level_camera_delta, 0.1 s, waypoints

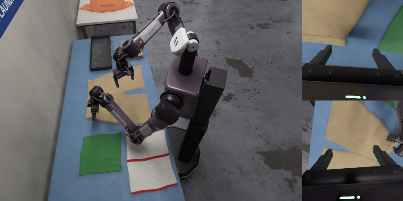R -166 800 757, 0 100 0, -80 0 -60, 100. L -394 990 648, -32 95 -5, 18 0 -98, 100. Base. Camera 1105, 0 80 60, 100 0 0

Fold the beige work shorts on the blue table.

R510515500500516500495 L496502504500500499495 B500500500
